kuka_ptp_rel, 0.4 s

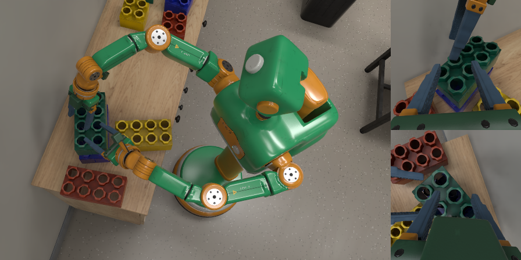R joints -56 133 49 63 121 -67 -13, 497 -297 220, 35 13 -93, 34 -94 0, 56. L joints 83 -11 -81 49 -82 34 -23, 473 -231 222, 29 -83 -48, -95 -33 0, 55. Torso joints 792. Camera 517 141 1285, -28 -21 -94, -85 51 14

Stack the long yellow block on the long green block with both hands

R: PTP_REL {A1 0.10, A2 0.29, A3 0.15, A4 -0.47, A5 0.14, A6 -0.41, A7 -0.10}
L: PTP_REL {A1 0.36, A2 0.06, A3 -0.05, A4 0.29, A5 -0.10, A6 0.10, A7 0.53}
